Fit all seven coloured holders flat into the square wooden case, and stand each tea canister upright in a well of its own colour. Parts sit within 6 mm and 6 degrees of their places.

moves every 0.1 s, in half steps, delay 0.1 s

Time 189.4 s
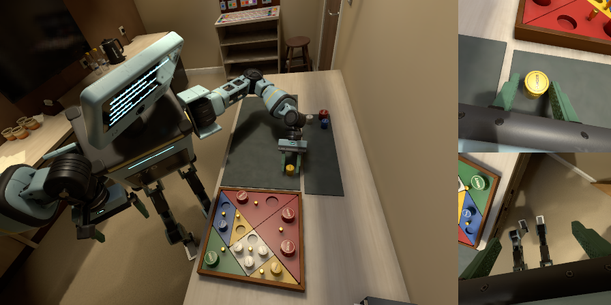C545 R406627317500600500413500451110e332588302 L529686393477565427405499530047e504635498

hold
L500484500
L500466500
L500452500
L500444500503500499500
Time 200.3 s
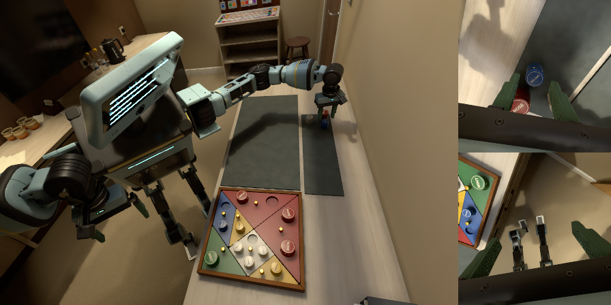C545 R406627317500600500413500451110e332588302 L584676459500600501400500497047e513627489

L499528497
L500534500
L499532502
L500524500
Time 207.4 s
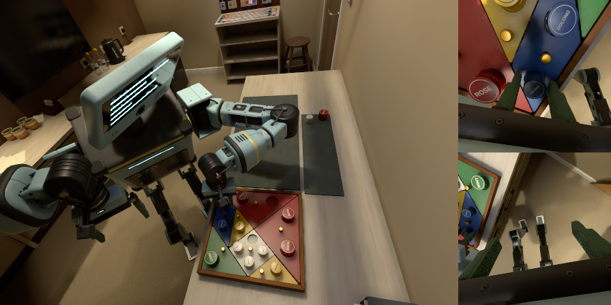C545 R406627317500600500413500451110e332588302 L462681361500600500400500498041e526627404

L534442509e512462536
L564456521
L587476529
L597492535
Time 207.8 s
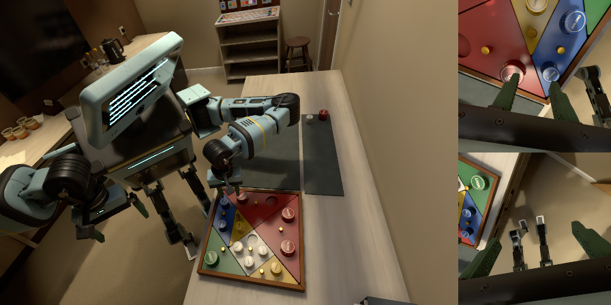C545 R406627317500600500413500451110e332588302 L472670364500600500400500498047e529621412

L599498540
L597500544
L595500547
L594500553
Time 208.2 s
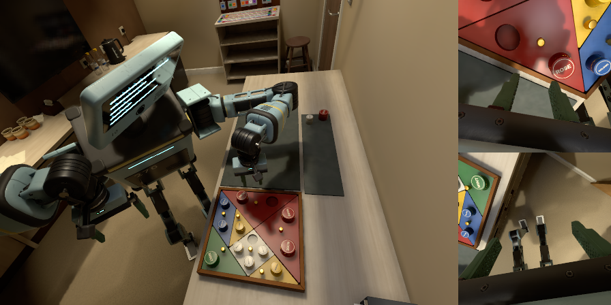C545 R406628317500600500413500451110e332588302 L493669373500600500400500498047e533623436

L592502557500498500500
L588502559
L584500564
L584500568
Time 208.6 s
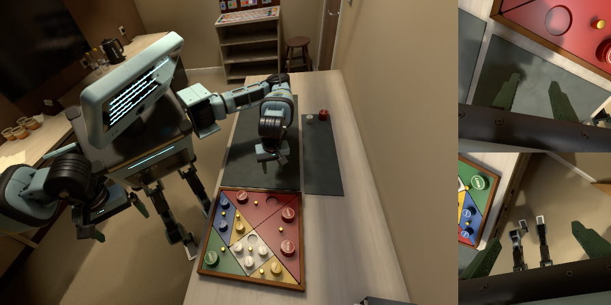C545 R406627317500600500413500451110e332588302 L513669386499600500400499497047e530625458

L580500571
L578500574
L574500577e466506566
L571500579e464510562
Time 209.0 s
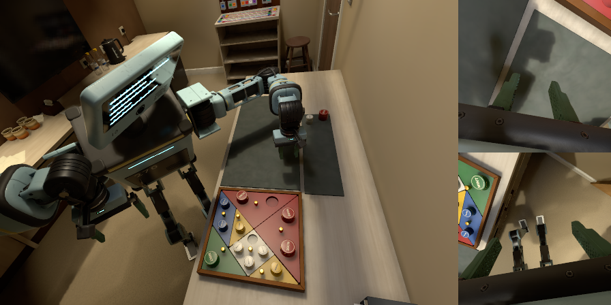C545 R406628317500600500413500451110e332588302 L533670404500600500400500497047e521626479

L566500584498500499500e464510558
L564500587
L561502588
L556502590
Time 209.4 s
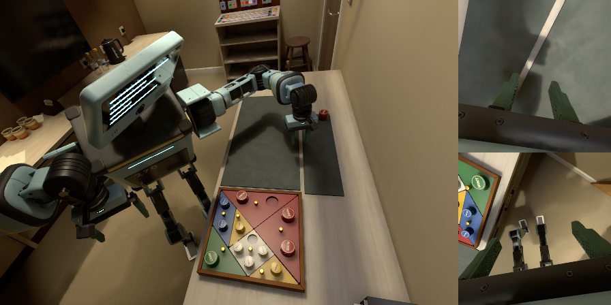C545 R406627317500600500413500451110e332587302 L545669421500600499400500497047e514627489

L553500590
L551500594e469504531
L549500595e471508528
L546502596e473506524
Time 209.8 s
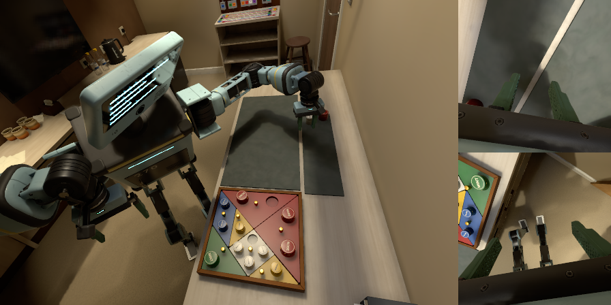C545 R406628317500600500413500451110e332588302 L557669441500600500400500497047e507627497

L542502598e474502522
L537504595e479498518
L530512582e483498514
L524520565e488502509
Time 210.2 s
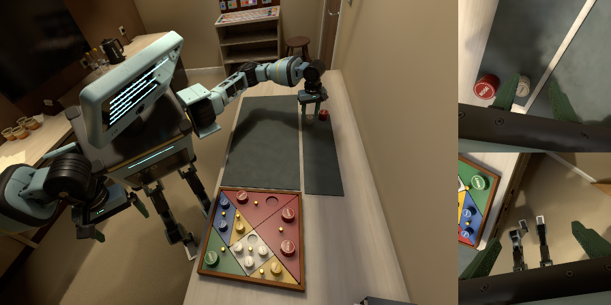C545 R406627317500600500413500451110e332587302 L566670462500600499400500497047e501628501

L516528545501498498500e489508508
L509532525
L503522511
hold
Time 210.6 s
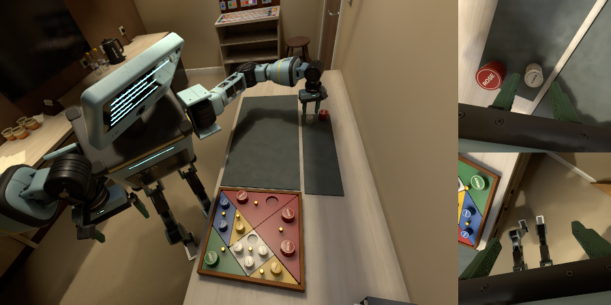C545 R406627317500600500413500451110e332588302 L569676471500600500400500496047e499629503

hold
hold
hold
L500512500
L500524500
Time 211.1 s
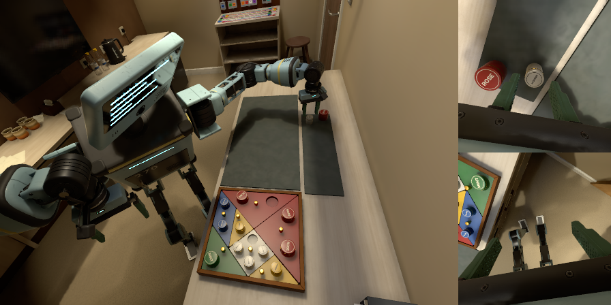C545 R406627317500600500413500451110e332588302 L569677471500600500400500496047e499629503

L500532500
L501534498
L500526500
L500514500501500498475
